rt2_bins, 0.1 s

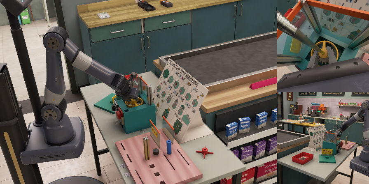R 462 73 929, 33 55 -77, 86 -51 -1, 29. Base. Camera 376 -1390 1805, 7 87 -50, 99 -12 -7

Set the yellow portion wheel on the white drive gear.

0 128 128 128 128 128 128 149 128 128 128
